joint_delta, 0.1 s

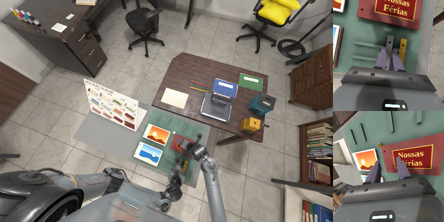R joints -11 7 -20 93 -34 -51 -123, 358 -39 101, 25 42 -87, -2 -90 -44, 44. L joints 2 0 -98 64 61 -52 -137, 201 -74 41, 57 -1 -82, -1 -100 0, 17. Torso joints 631. Base. Camera 212 20 978, 34 13 -93, 35 -94 0

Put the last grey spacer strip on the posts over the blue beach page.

R500500499500501500500500 L510528484564549474455483 B500500500
